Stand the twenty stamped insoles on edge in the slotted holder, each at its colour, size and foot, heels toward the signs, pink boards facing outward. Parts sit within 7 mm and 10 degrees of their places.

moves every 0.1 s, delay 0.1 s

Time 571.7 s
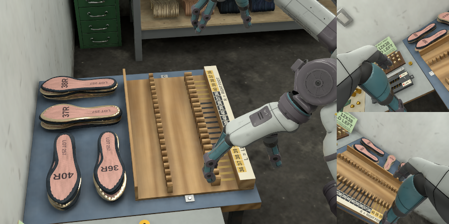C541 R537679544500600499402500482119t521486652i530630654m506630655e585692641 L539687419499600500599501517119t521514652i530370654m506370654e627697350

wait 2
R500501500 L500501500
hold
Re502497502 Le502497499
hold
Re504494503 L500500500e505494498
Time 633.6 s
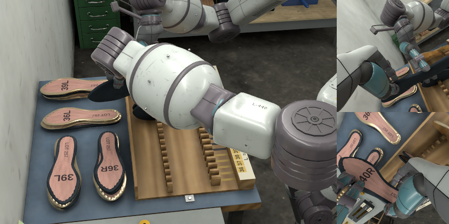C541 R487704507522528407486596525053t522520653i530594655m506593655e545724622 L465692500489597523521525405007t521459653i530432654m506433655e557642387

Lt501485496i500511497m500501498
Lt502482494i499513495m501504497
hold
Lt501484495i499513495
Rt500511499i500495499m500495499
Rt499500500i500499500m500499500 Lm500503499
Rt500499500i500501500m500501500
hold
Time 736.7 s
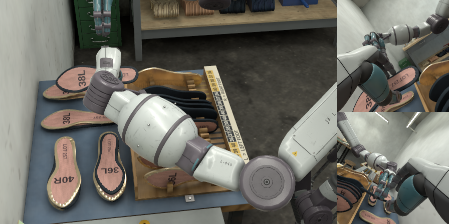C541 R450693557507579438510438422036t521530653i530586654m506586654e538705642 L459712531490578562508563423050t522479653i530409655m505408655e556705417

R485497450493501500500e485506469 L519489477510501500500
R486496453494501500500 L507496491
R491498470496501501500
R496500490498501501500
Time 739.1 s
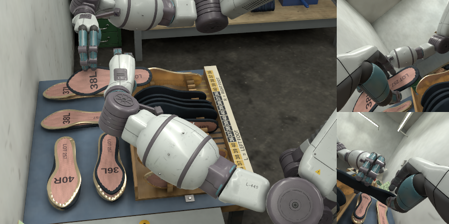C541 R444702526508569429504428431017t522539653i529576654m506576654e534714622 L468707522490568572506573432050t522479653i530409655m505408655e567711411

Rt499504500i500495500m500496500
Rt499504500i500495500m500496500
Rt500504500i500495500m500496500
Rt500504500i500495500m500496500
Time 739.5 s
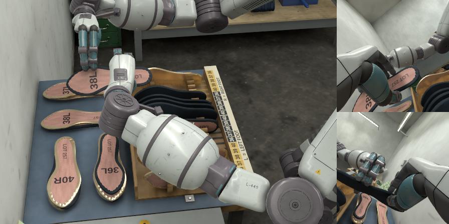C541 R444702526508570429504428431007t521543653i529570655m506571654e534714622 L468707522490568572506573432050t522479653i530409655m505408655e567711411

Rt500499500i501500500m500495500
Rt500504499i500497499m500500499
R500499500t501511497i500493498m500499499
Rt502517495i499490496m500498498
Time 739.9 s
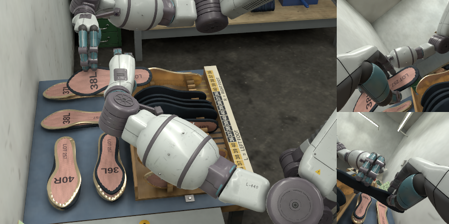C541 R444702526508569429504428431005t521543653i530568655m506569654e534714622 L468707522490568572506573432050t522479653i530409655m505408655e567711411

Rt502517495i499489496m500495498
Rt502517494i499488495m500494497
Rm500494498 Lt500484498i500510498m501507498
Lt500495499i500503499m500502499
Lt500501500i500499500m500499500
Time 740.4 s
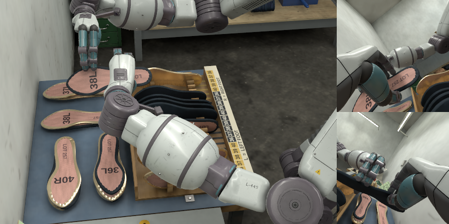C541 R444702526508569429504428431003t521545653i529568655m506568654e534714622 L468707522490568572506573432050t522479653i530409655m506408655e567711411

hold
L501498498i500499500m500499500
L502489488t501500500i500499500m500499500
L502479476t500502500i500497500m500497500e505488482
L501477463497499500500t500506500i500493500m500493500e506480475
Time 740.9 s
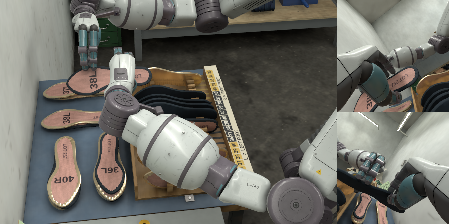C541 R444702526508569428504428431003t521545653i529567655m506568654e534714622 L468706521490568572506573432054t522481653i530407655m506406655e567710410

R503500498501500500500 L500483455494499499500i500492500m500493500e506476472
R517500488507500502500 L497493450490500499500t500503500i500495500m500495499e505474473
R532501478514500504500 L494504450487500498500e503474476
R541499472517500505500 L493508450486500497500e502473479
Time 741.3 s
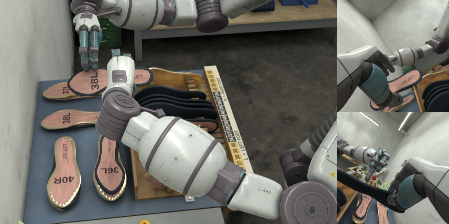C541 R446702525507572431505431428003t521545653i529567655m506568654e535714623 L468699503490574567508567427066t522486653i530399655m505399655e570701399

R543499472517500505500 L494510450486499497500e502474481
R543500472517500505500 L493510450485499498500t500499500e502475483
R543500471518499505500 L493511450485500498500e500476485
R542500471518499505500 L493511450485500497500
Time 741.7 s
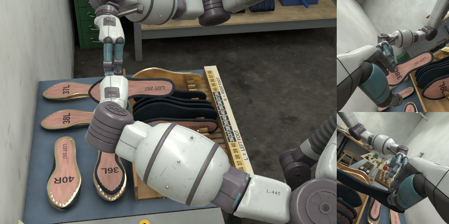C541 R464703515500587451510451413003t521545653i529568655m506568654e536712630 L466704482492586551511551415067t522486653i530399655m505398654e572691391

R542501471517499504500 L493510454486499497500
R541501471517500504500 L495505470491499499500
R542500471517500505500 L498502489496500500500
R542500471517499505500
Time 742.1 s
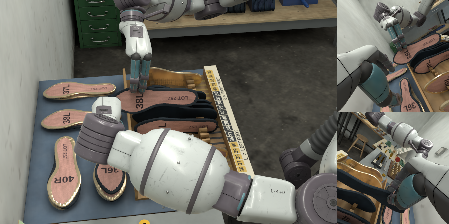C541 R481704504493597475513476404003t521545653i529568655m506568654e531706629 L464708463495593535513536407066t522485653i530399655m505398654e572684387

R539501474516499504500 L500499501
R525501483510500502500
R509500494504500501500
hold
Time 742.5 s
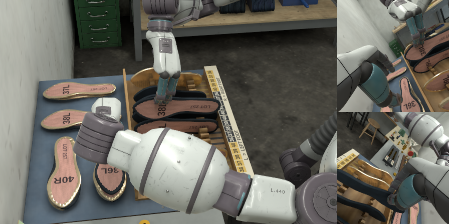C541 R496705495486599495514497401003t521545653i529568655m506568654e524701620 L464708462495594534513535407066t522485653i530399655m505398654e571683387

hold
R500500500
hold
R501500498
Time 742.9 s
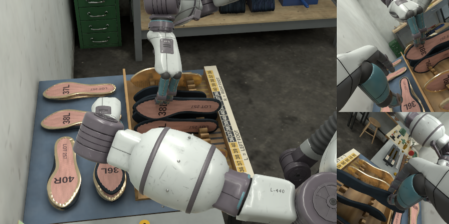C541 R496705496486599496514498401003t521545653i529568655m506568654e524701620 L464708463495594534513535407066t522485653i530399655m505398654e571683387

R501500498
Rt501516495
hold
hold
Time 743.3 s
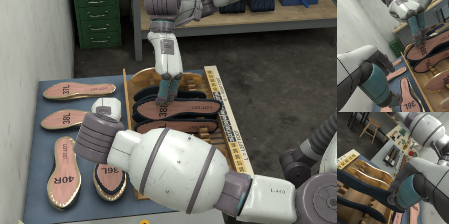C541 R496705495486599496514498401003t521545653i529567655m506568654e523701619 L464708463495594534513535407066t522485653i530399655m505398654e571683387

R503502501500500504500 Lt500504500i500496500m500497500
R507505502499501508500
R509507502499501510500 Lm500497500
R508508502499501509500
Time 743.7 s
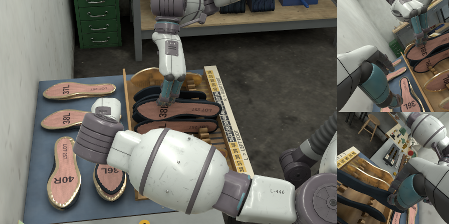C541 R498706495479598495513498401003t521545653i529567655m506568654e525702621 L464708463495594534513535407072t521488653i530396655m505396654e571683387

R505516501499500506500
R502525500 L500501500
R500525500
R500520500
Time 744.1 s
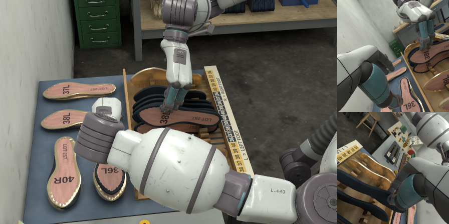C541 R499714496472596494513498401003t521545653i529567655m506568654e529706625 L464708463495594534513535407073t521489653i530395655m505395654e571683387

R500514500
R501512500500498500500
R500512500
R500514500
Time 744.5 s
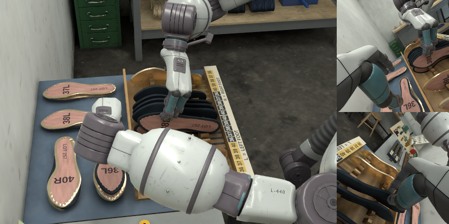C541 R499719495472596494515498401003t521545653i529567655m506568654e532709626 L464708463495594534513535407073t521489653i530395655m505395654e572683387

R500514501
R500513501
hold
hold
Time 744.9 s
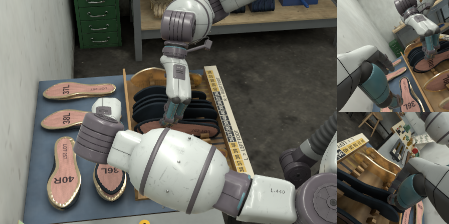C541 R499725496473596494515498401003t521545653i529567655m506568654e534711627 L464708463495594534513535407073t521489653i530395655m505395654e572683387

hold
R500500500
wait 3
R499500501 L500499501
hold
hold
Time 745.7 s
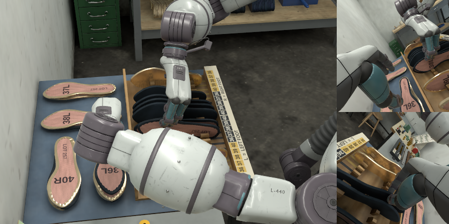C541 R499725496472596493515498401003t521545653i529567655m506568654e534711627 L464708463495594534513535407073t521489653i530395655m505395654e571683387

hold
Rt501512496i500491497m500496498
Rt500504499i500497499m500499499
Rt500499500i500501500m500501500
L499501503499500500500
Rt500499500i500501500m500501500 L494505520497500500500
Rm500501500 L489509538495500499500e478500517
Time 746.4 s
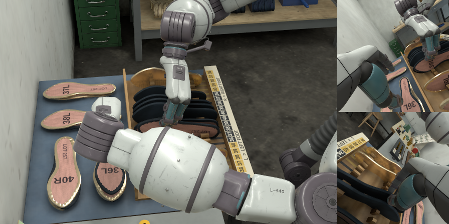C541 R499725496472596493515498401006t521543653i529569655m506570655e534711627 L464708464495594533513534407073t521489653i530395655m505395654e571683388

Rt500497500i500503500m500503500 L485512549493500499500e472499523
R499498501t500493500i500508500m500507500 L484511550493500500500e470499526
R500486501t501491500i500511500m500510500 L485512550493501500500e470500528
R500472501t501490500i501512500m500511500 L485511549493501500500e470499529
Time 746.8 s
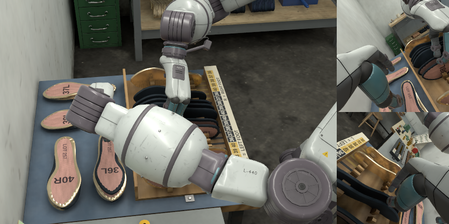C541 R499725496472596494515498401016t521538653i529575655m505575654e534711627 L457713483497597525513525404073t521489653i530395655m505395654e561683396

R494463509499500499500t500492500i501509500m500510500 L485510548493500500500e471498531
R488466520497500497500t500496500 L485511549493500500500e472498533
R479474533495499495500 L485512550493500501500e472498535
R475486542494499494500 L485513550493500501500e473497537
